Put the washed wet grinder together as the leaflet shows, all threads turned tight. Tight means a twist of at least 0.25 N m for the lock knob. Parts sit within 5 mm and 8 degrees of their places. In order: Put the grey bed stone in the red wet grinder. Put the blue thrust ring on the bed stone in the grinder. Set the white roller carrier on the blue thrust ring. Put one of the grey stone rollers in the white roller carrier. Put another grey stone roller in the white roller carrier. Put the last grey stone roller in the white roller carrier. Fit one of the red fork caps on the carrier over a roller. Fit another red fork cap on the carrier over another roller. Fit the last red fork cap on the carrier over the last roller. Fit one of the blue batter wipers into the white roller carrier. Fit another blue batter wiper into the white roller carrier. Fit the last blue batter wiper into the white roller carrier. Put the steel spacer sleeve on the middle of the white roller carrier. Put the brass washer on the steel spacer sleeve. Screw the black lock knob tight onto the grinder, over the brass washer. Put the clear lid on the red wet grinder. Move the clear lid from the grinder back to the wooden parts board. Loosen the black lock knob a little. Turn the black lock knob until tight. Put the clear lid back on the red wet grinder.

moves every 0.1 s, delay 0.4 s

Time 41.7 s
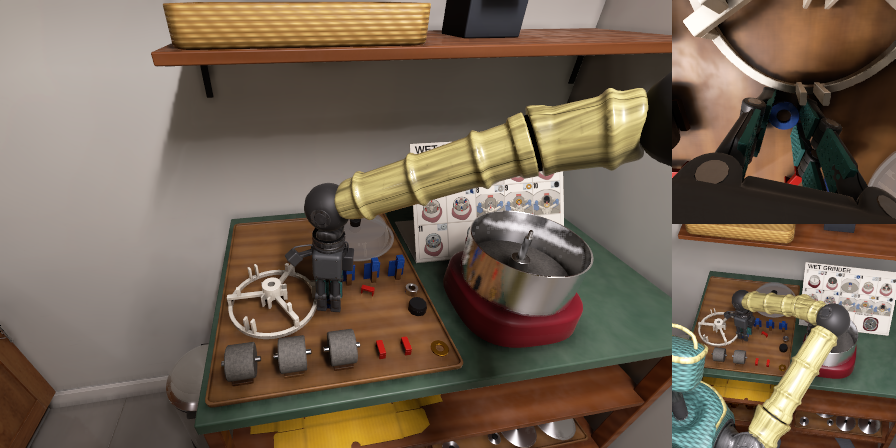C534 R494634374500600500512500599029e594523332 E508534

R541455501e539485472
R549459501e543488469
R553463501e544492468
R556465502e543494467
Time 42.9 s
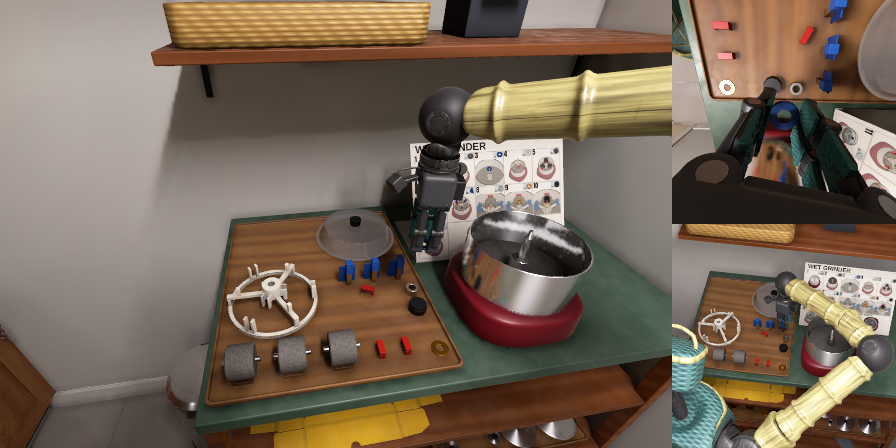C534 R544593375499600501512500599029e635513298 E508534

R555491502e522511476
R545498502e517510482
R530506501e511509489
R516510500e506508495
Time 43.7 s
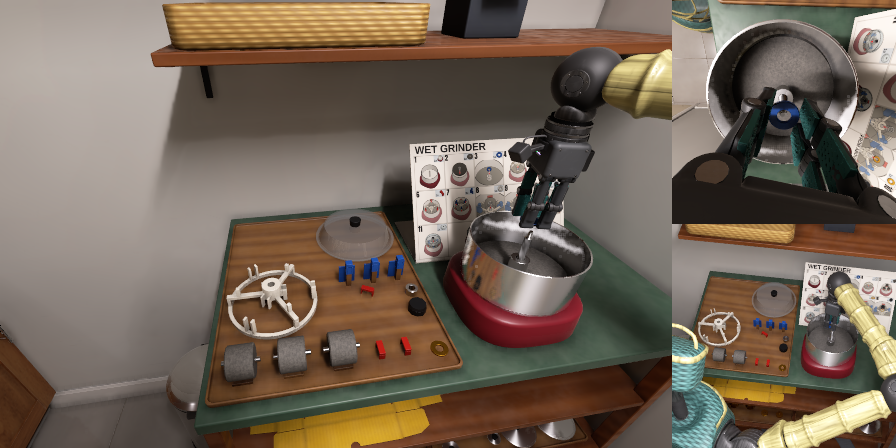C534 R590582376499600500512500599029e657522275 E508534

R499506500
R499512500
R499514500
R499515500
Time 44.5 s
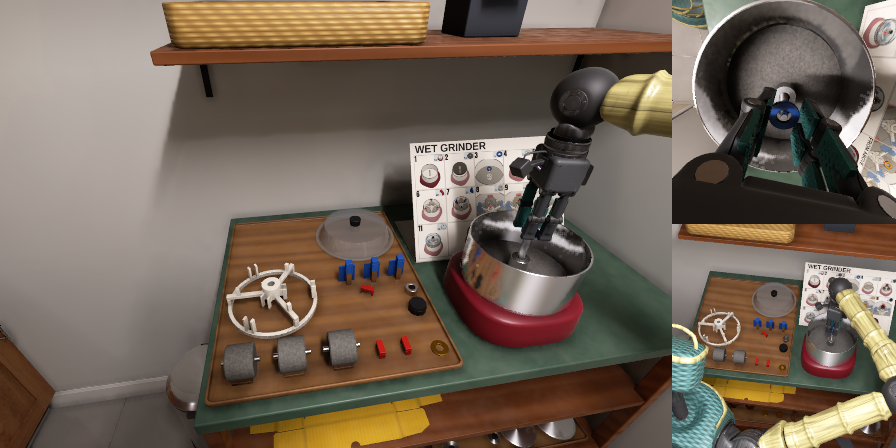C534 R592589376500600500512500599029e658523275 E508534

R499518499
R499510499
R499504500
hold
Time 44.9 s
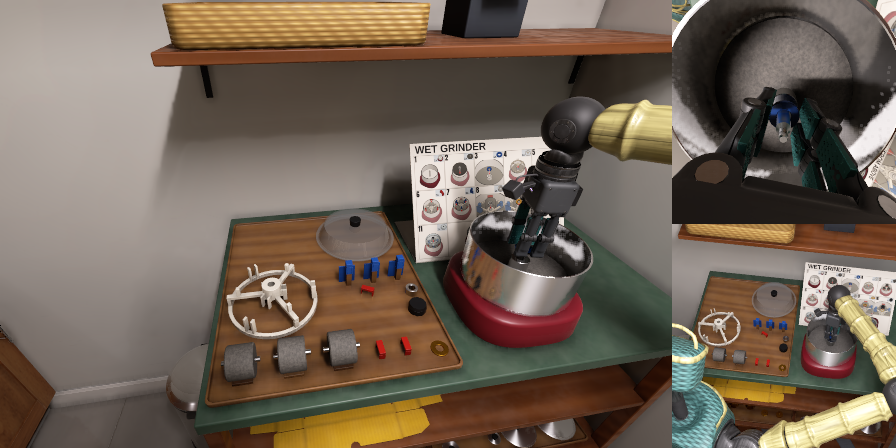C534 R592598376500600500512500599029e659527277 E508534

hold
R500501500500500500517
hold
hold
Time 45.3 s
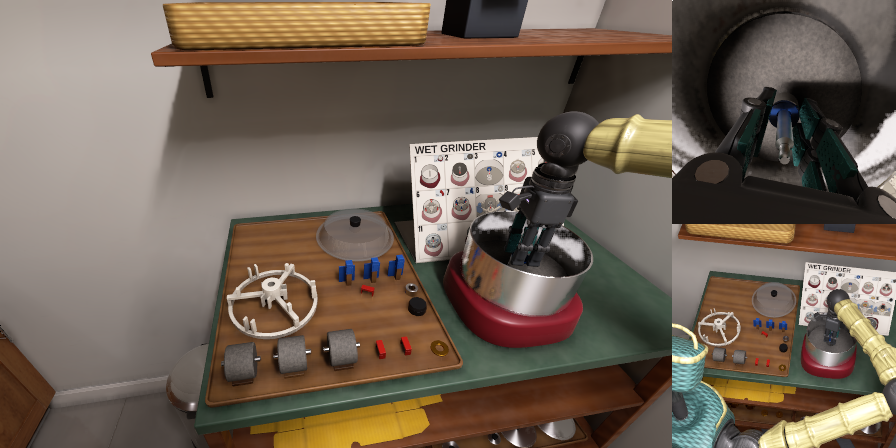C534 R592604376500600500512500599029e659529277 E508534

hold
R499499500
hold
hold
hold
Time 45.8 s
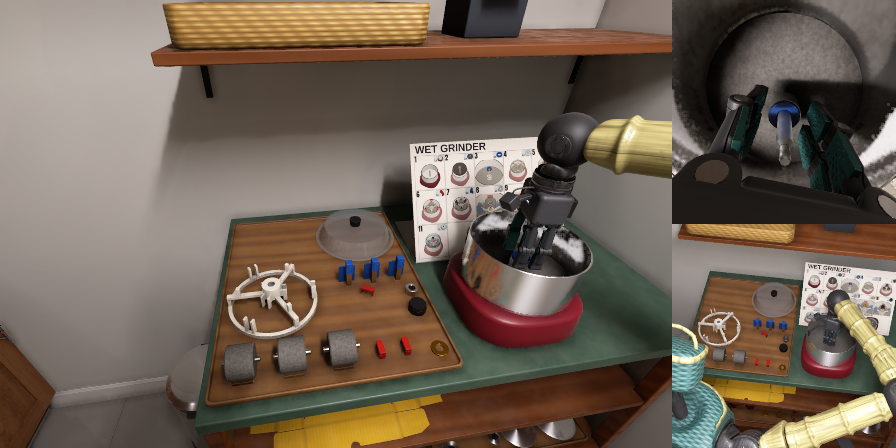C534 R592604376500600500512500599046e659529277 E508534

R498487500500500500510
R495474500e497492498
R485465499e493487501
R472465499e487482507
R455471500e479478516
R442481500e473478524
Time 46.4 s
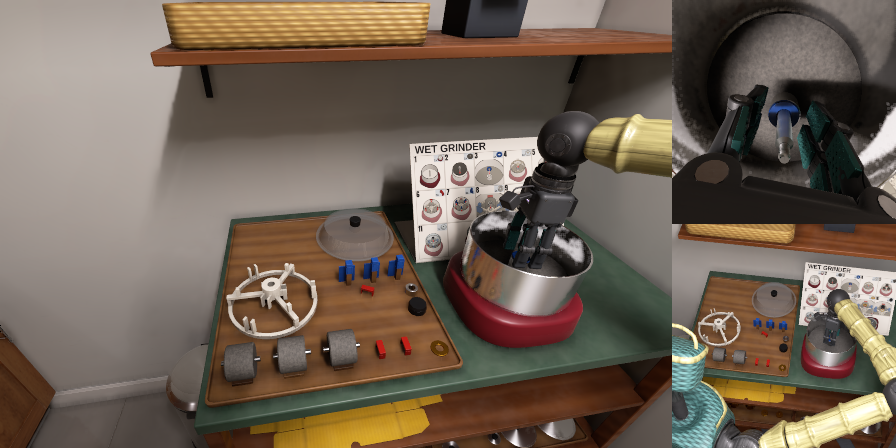C534 R592602376500600500512500599046e659528277 E508534

R436492499e469480528
R436499499e467483529
R436504499e465486531
R436507500e463488532
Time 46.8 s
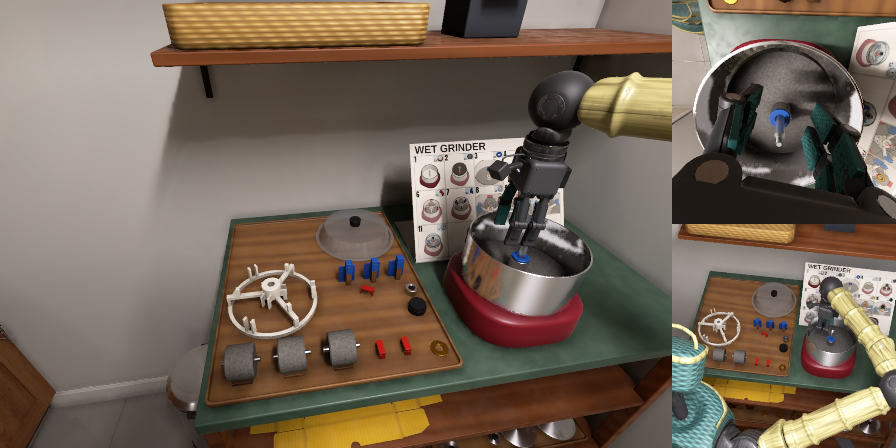C534 R580588376500600501512499599056e653521280 E508534

R436510499e461490532
R436512499e459492531
R436514499e457494531
R437515500e455496531
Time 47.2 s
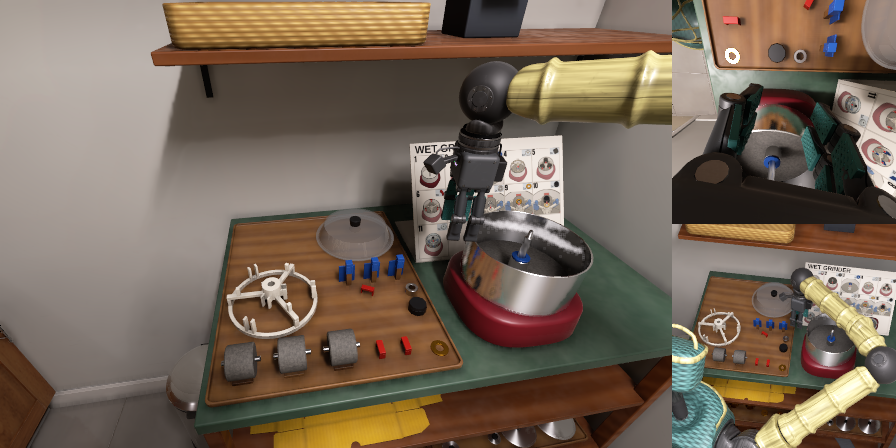C534 R552586376500600500512500599056e638512293 E508534

R437516500e454498530
R437517499e452500529
R438518499e450502527
R439519500e449504525
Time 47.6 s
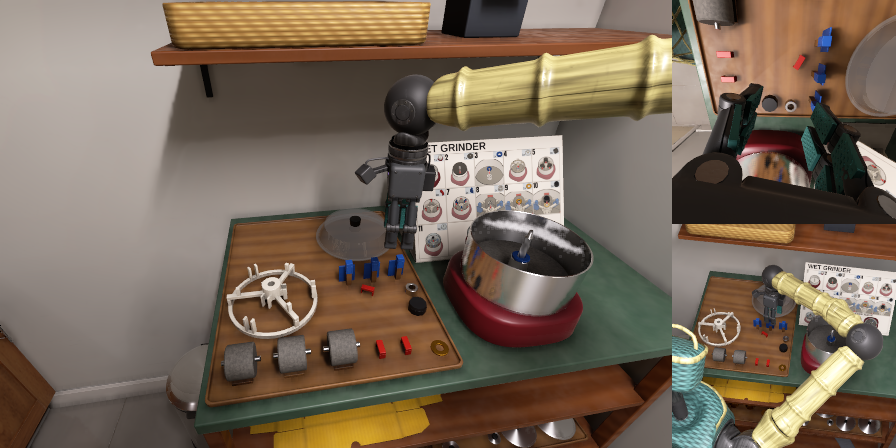C534 R528590375500600500512500599056e620508308 E508534

R439521500e449507524
R442521500e450509522
R450520500e456510518
R459518500e464510514
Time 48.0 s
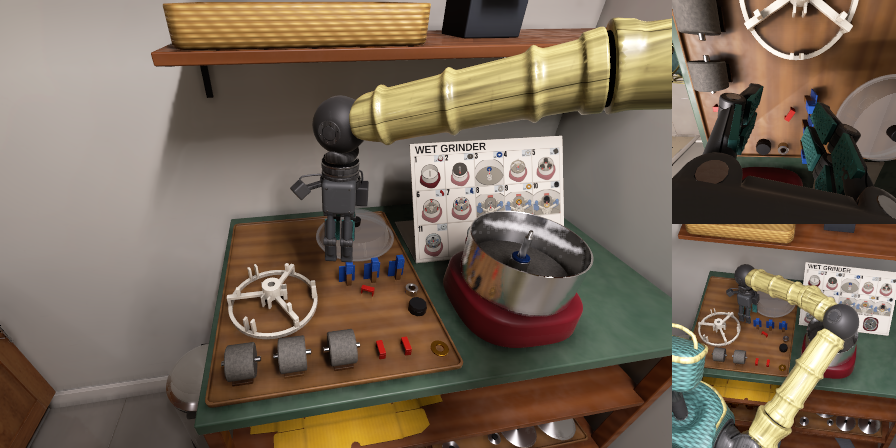C534 R497598375500600500512500599056e598508320 E508534

R472515500e475509510
R484513500e485507506
R493508500e494504503
Re499501501
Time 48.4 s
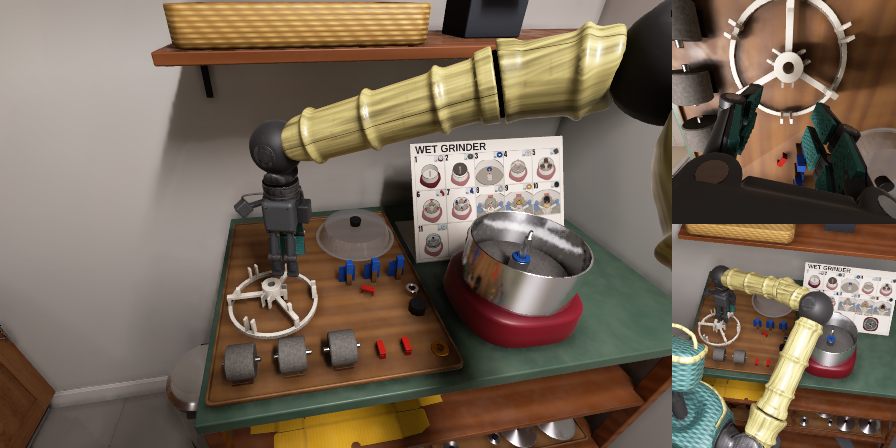C534 R472608375500600499512501599056e577511330 E508534

hold
hold
R500508499
R500516499500499500500
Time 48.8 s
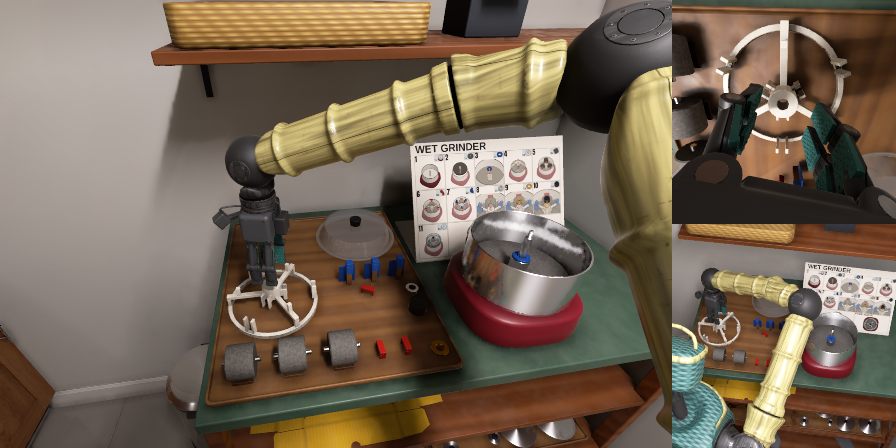C534 R463613375500600500512500599056e568514333 E508534

R500519499
R500517499e498509505
R500513499e499508504
R500508500e498505503
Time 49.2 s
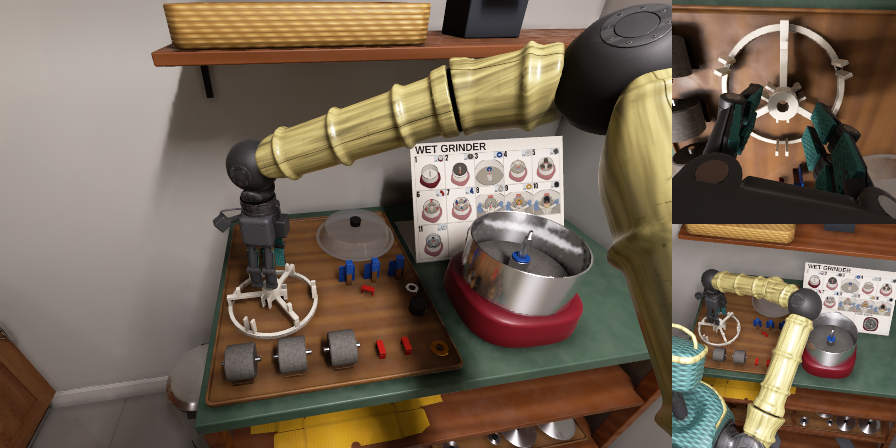C534 R463615375500600500512500599056e568514333 E508534

R500504500e499501501
R500501500
hold
hold
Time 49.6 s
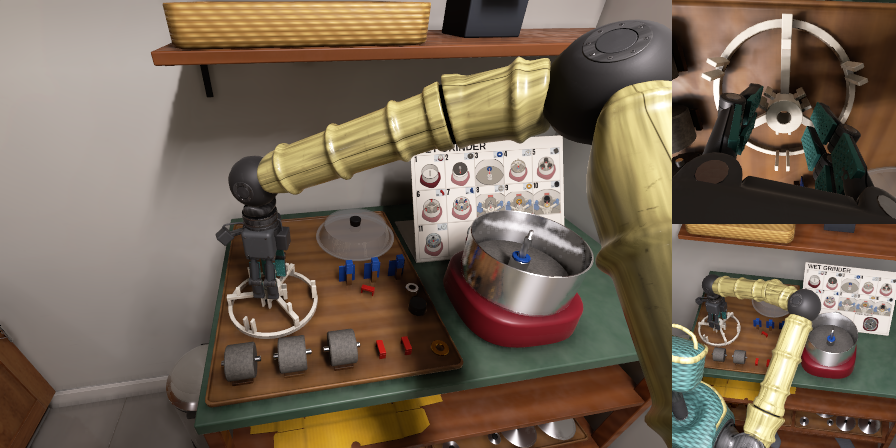C534 R463622374500600500511500599056e567518335 E508534

R500500500500500500460
R500500500500500500460
R500500500500500500460
R500499500500500500490
R500499500500500500490
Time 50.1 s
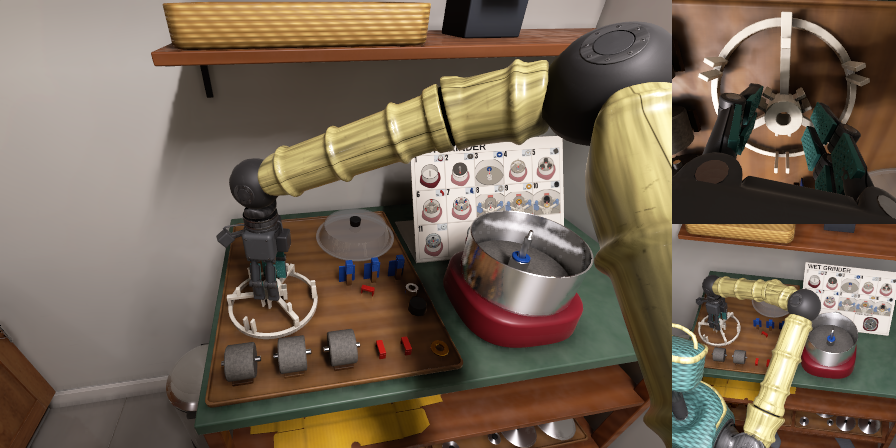C534 R463623375500600500511500599056e567518335 E508534

R500500499500500500490
hold
hold
hold
hold
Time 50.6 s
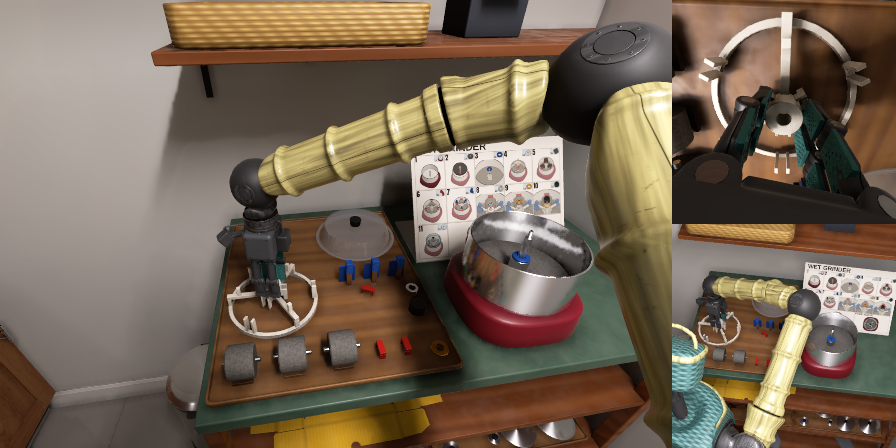C534 R463623375500600500511500599037e567518335 E508534

hold
R501488500
R504475500e508490493
R515463500e520485489
R529459500e530482485
R541458501e540482480
R549462500e545485478
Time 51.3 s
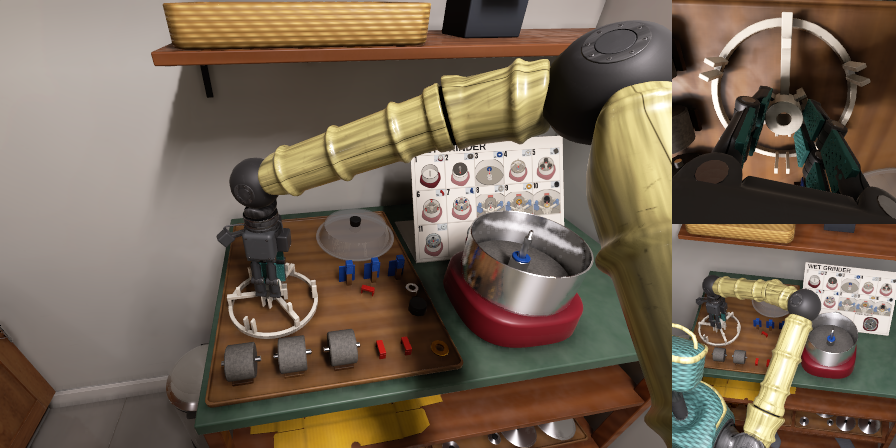C534 R463621374500600500511500599037e568517335 E508534

R554466500e548488477
R555469500499501499500e547491476
R557472501e546493474
R558474501e546495473
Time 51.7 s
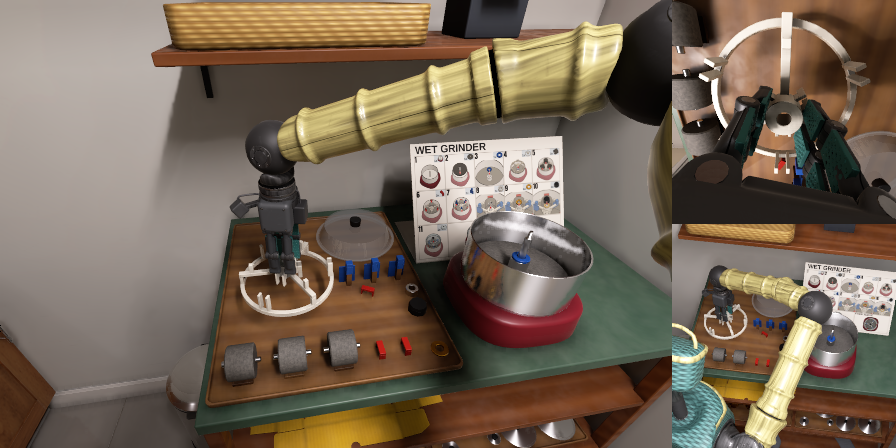C534 R475604375499600500511500599037e580510328 E508534

R559475501e545498472
R560477501500501499500e543500472
R560478501e541502471
R559479501e539503471
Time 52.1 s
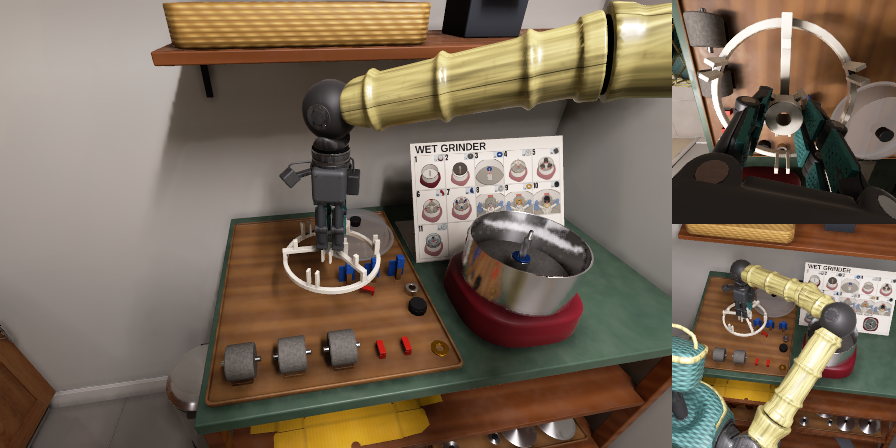C534 R496592375499600500511500599037e601505317 E508534

R560480501e537505471
R561481501e536507471
R562484501e534509471
R562485501e531510472
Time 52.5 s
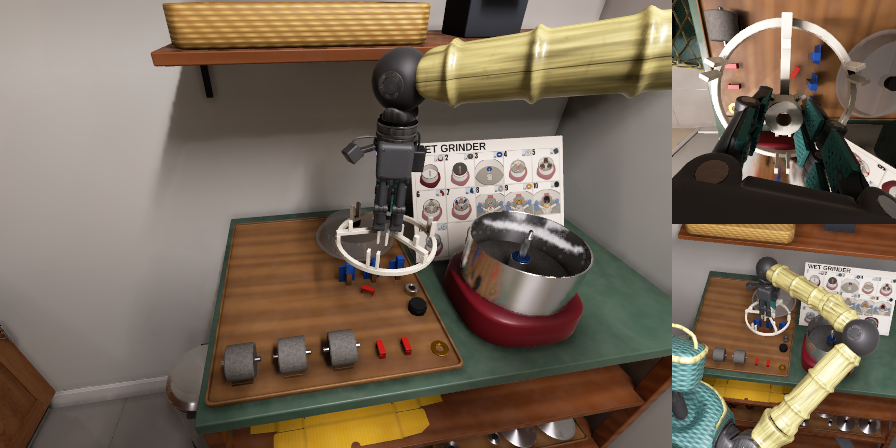C534 R525580375500600500512500599037e621505304 E508534

R562487501499501499500e529512473
R562491501e527513475
R560497501e526514476
R554503501e523516479
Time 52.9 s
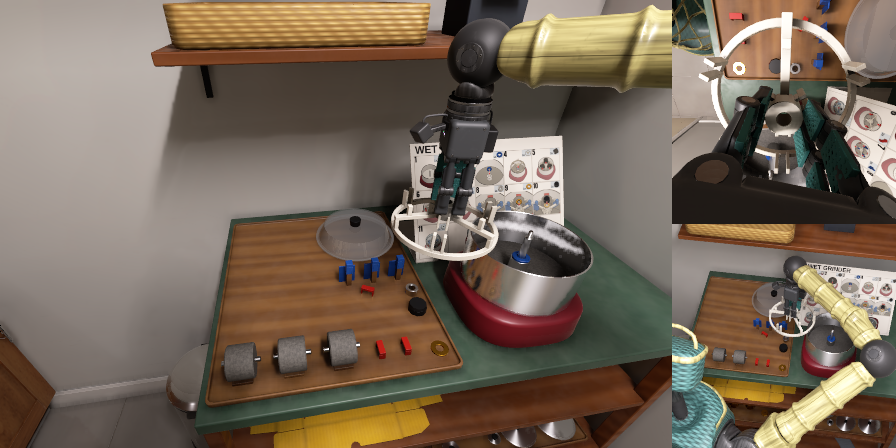C534 R552572375500600500512500599037e638509291 E508534

R541514501e518516486
R527522501e513514492
R513522501e508510497
R504518500e504507500
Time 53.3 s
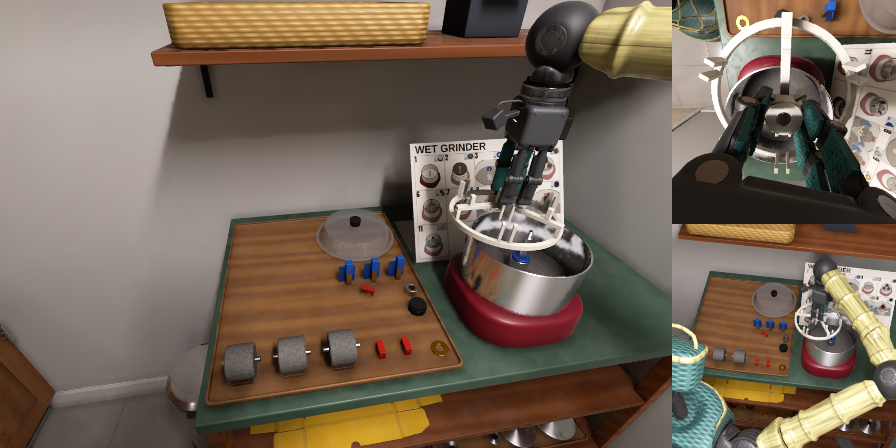C534 R579568376500600500513500599037e650515279 E508534

R499510499e501504501
hold
R499499500
hold
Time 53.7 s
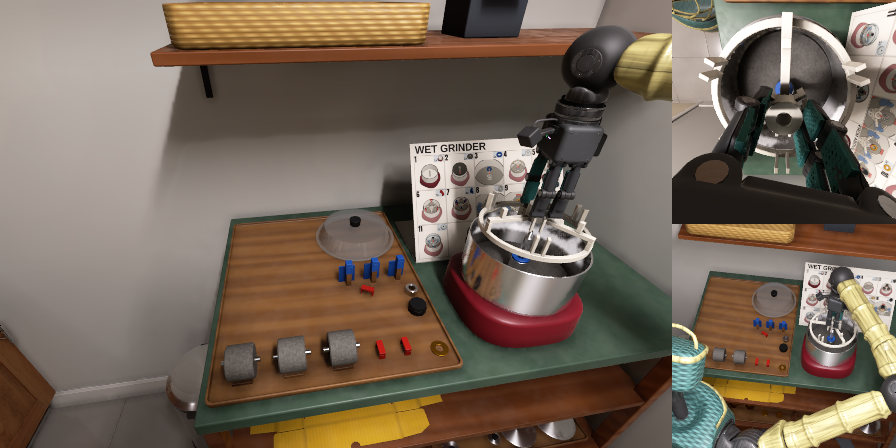C534 R592576376500600500513500599037e656521275 E508534

R500500500
R499505500
R499510500
R499514501
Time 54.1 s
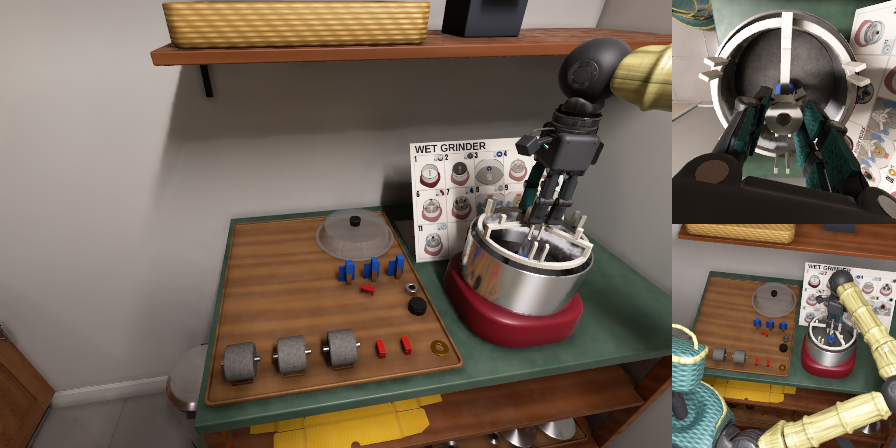C534 R592578376500600500513500599037e657522275 E508534

R500516501
R500520500
R499523499e504510503
R499525499501500499500e504511503
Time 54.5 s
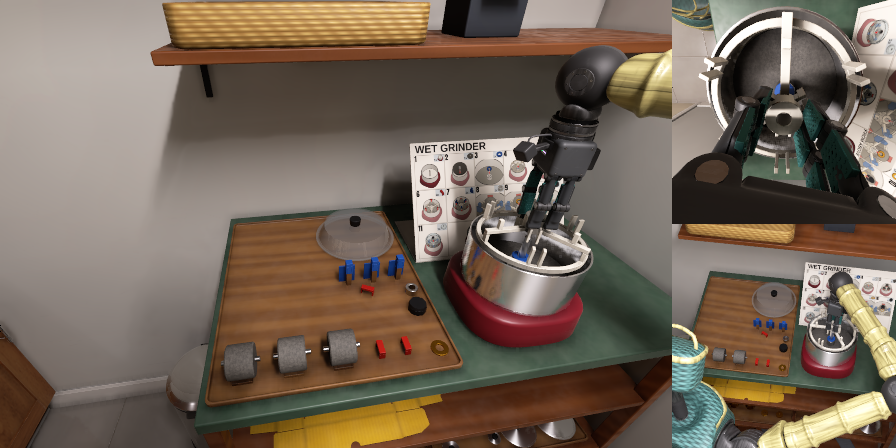C534 R592582376501600500513500599037e657522275 E508534

R500523500
R500515500
R499508500
hold
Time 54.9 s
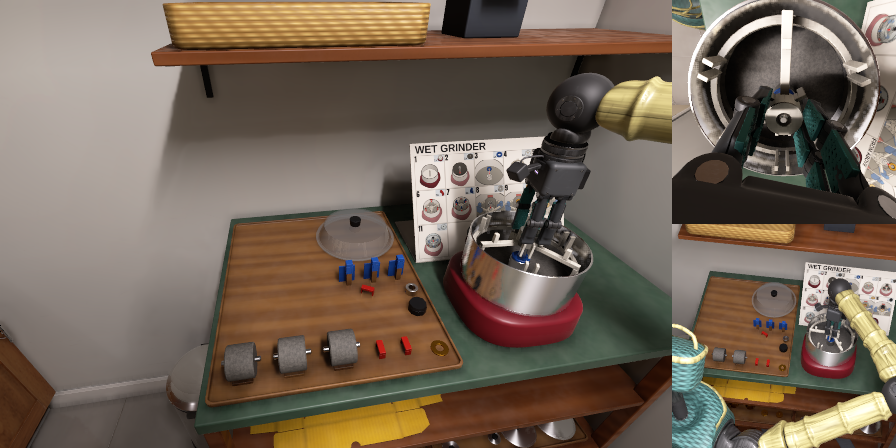C534 R592591376501600500513500599037e658525276 E508534

R499500500
hold
hold
R500500500500500500519
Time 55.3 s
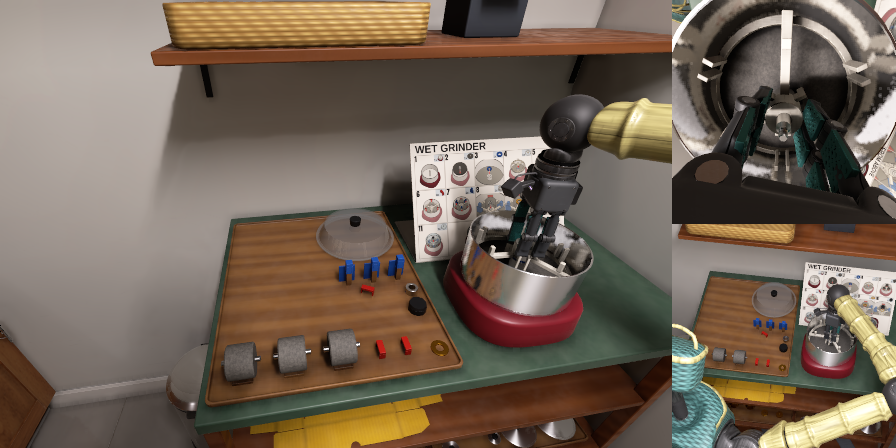C534 R592597376501600500513500599037e659528277 E508534

hold
hold
hold
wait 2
R498488499500500500520
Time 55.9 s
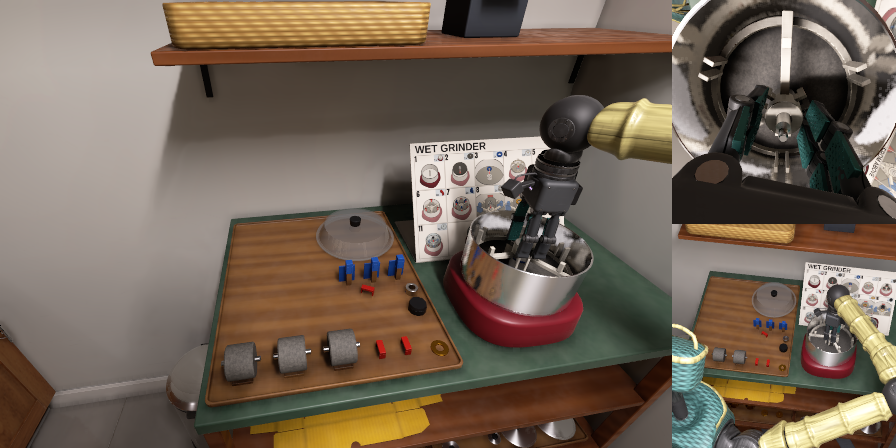C534 R592598376501600500513500599054e659528277 E508534

R494476498
R482472493500499500500e494488501
R468475487499498500500e491487505
R454484482498497500500e485484510
R444493479497496500500e481484516
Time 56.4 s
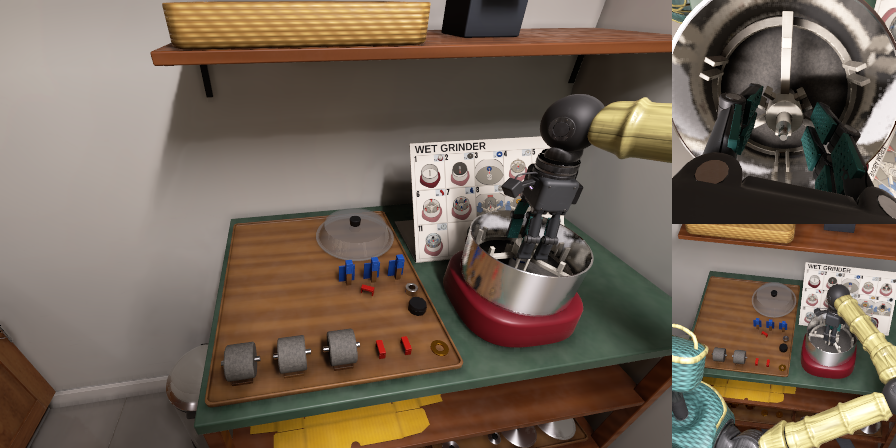C534 R592596376501600500513500599057e658527277 E508534

R440501477497495500500e479486520
R440506477497495501500e478487522
R441510477496494501500e476489524
R442512477496494501500e473490527
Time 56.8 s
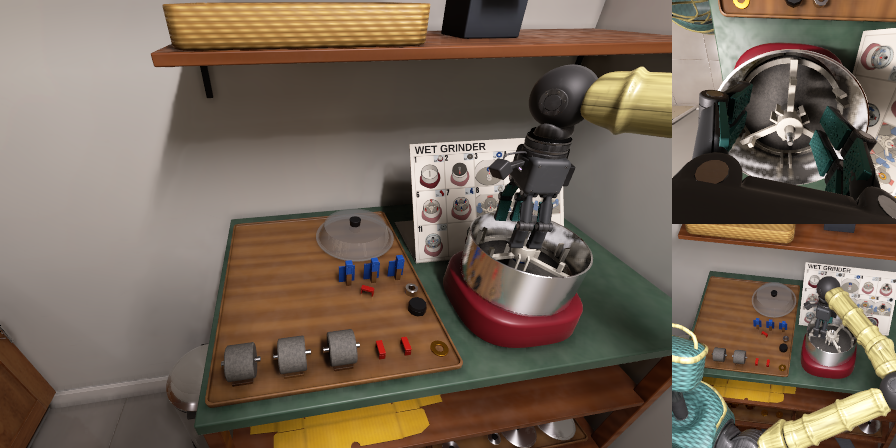C534 R579586371501600499510501599076e654521279 E508534

R441515478496494501500e470491528
R442517477496494501500e467492530
R442518478496494501500e466495531
R443520478496494501500e463497532
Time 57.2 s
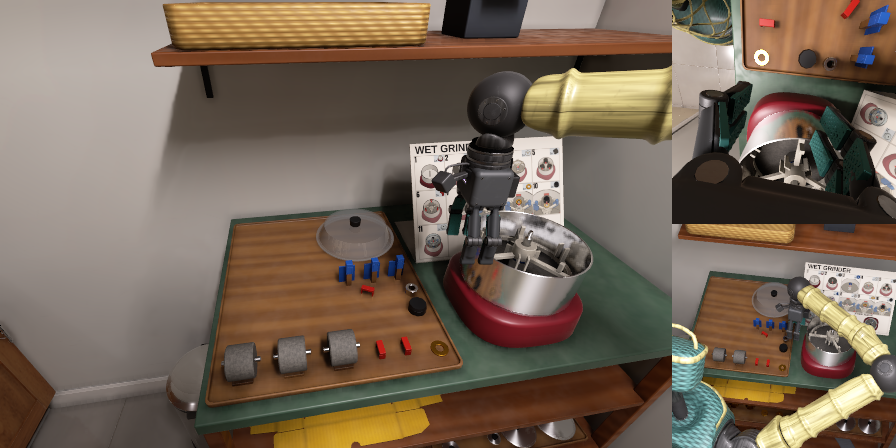C534 R556587362501600496504504600076e644515288 E508534

R445523479497495501500e461499532
R447524480498496501500e461501531
R456526482498497501500
R466526486498497501500
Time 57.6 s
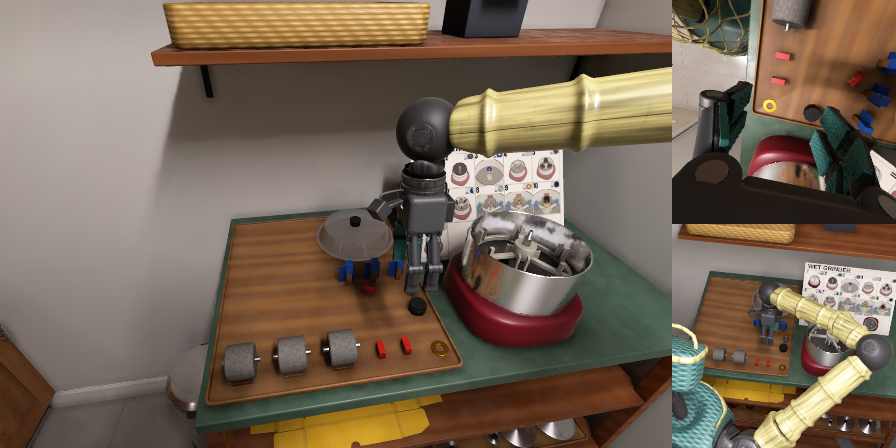C534 R528595351502599489493511599076e630511301 E508534

R479522492
R489517496
R496509499
R499503500
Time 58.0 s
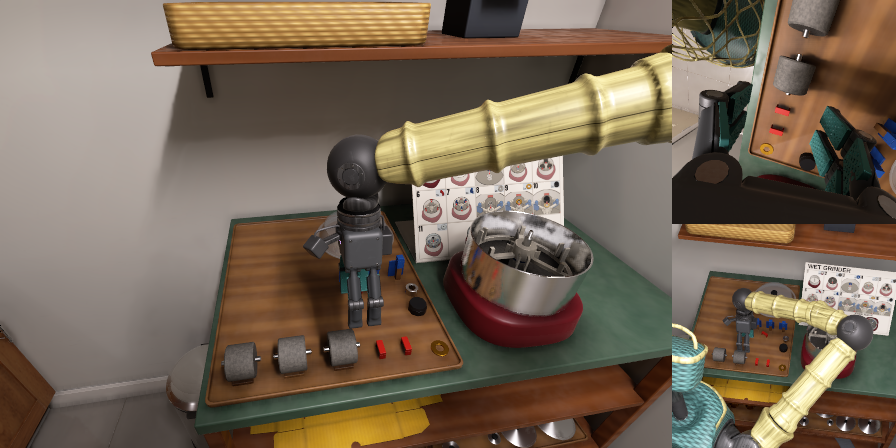C534 R506605343503599486487515598076e612510315 E508534

hold
hold
R500512501e501509506
R500524502
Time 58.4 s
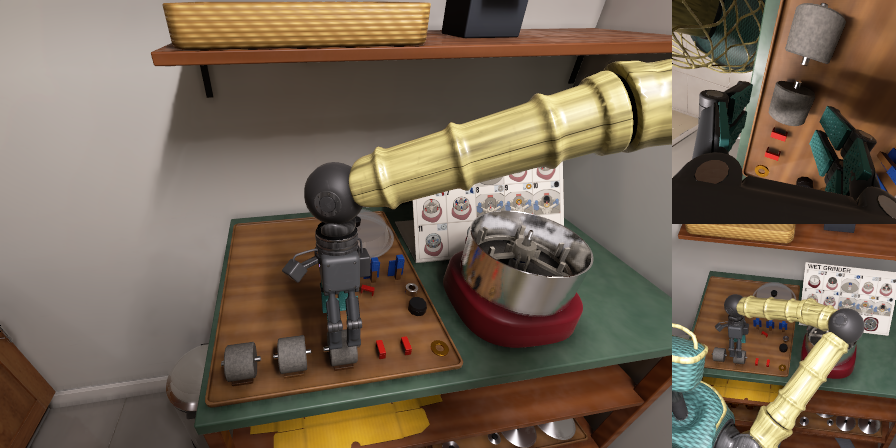C534 R499612340503599485485516598076e606512320 E508534

R500530502
R500529500
R500522499e497511508
R500514499
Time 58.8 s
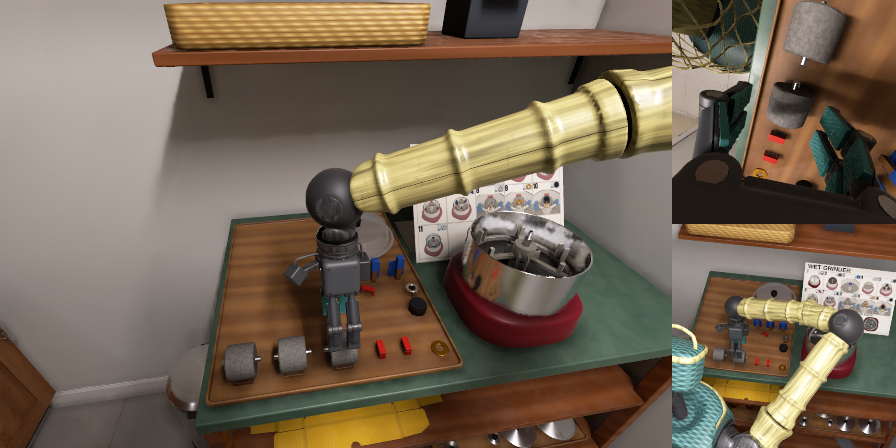C534 R499616341502599485485515598076e606514321 E508534

R500507500
hold
hold
hold
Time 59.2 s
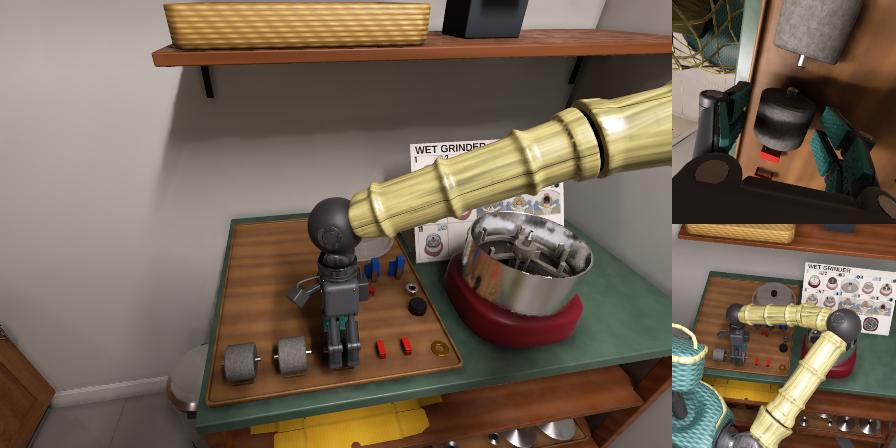C534 R499628341502599485485516598076e604519325 E508534

R500500500500500500460
R500500499500500500460
R500500499500500500460
R500500500500500500490
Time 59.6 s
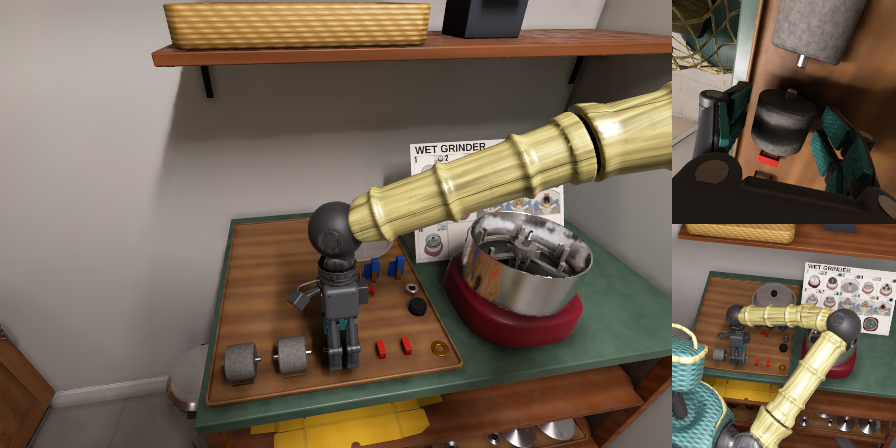C534 R499629341502599485485515598076e604520326 E508534

R500500500500500500490
R500500500500500500490
hold
hold
hold
